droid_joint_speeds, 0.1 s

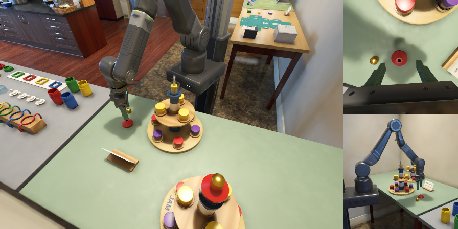R joints -4 47 92 0 41 45, 542 -31 97, 0 0 -100, 66 75 0, 70. Torso joints 458. Base. Camera 800 498 626, -51 -48 -72, -66 75 -3

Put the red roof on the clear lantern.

[0.07, 0.19, -0.07, -0.01, -0.13, -0.11, 0.36, 0.000, 0.000, 0.000, 0.00]
